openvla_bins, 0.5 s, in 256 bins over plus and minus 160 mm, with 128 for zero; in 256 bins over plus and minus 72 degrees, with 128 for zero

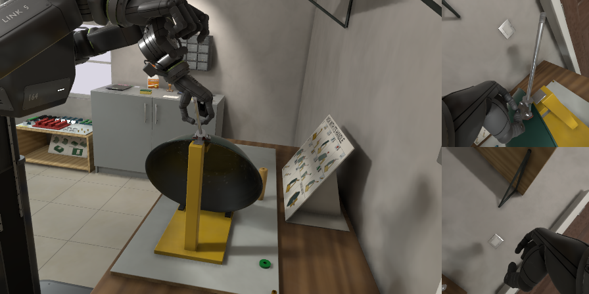R -43 -161 539, 57 80 18, 81 -50 -31, 10, tips 14 23 90, 14 56 92, 5 36 62, -9 34 55, -18 33 50. L -56 -52 778, -4 94 33, -99 -9 14, 2, tips 14 -28 91, 15 -48 92, 6 -37 55, -8 -35 49, -18 -34 45. Base. Camera 538, 8 -94 -33

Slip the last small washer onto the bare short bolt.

128 128 129 128 128 128 32 128 128 128 128 128 128 128 128 128 128 128 128 128 128 128 127 132 129 128 128 128 0 128 129 128 128 127 129 128 128 129 128 128 129 128 128 128 128 128 128
